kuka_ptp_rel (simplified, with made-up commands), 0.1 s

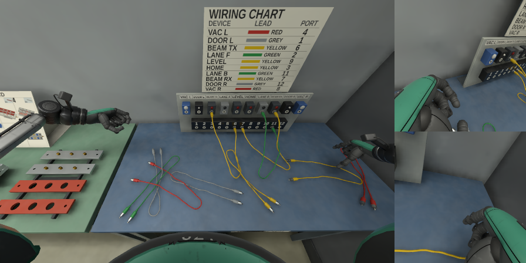R joints -15 67 13 73 78 -42 9, 421 -633 93, 11 21 -97, 87 -50 -1, 72, tips 15 -12 123, 15 106 124, 7 44 74, -10 40 66, -21 39 60. L joints 25 64 -24 86 117 -61 -2, 482 290 217, -22 -73 -65, -97 24 5, 11, tips 17 -28 106, 17 -66 108, 6 -43 74, -10 -40 66, -22 -39 60. Torso joints 386. Base. Head 0 45. Camera 89 0 596, 70 0 -72, 0 -100 0

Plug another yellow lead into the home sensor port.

R: PTP_REL {A1 -1.97, A2 -0.64, A3 2.56, A4 1.66, A5 2.01, A6 -0.86, A7 -1.69}
R: GRIP(69.5)
R: SET_thumb({thumb_x 0.1, thumb_y 4.2, thumb_z 1.1})
R: SET_index({index_x -0.1, index_y -1.8, index_z 0.8})
L: GRIP(11.4)
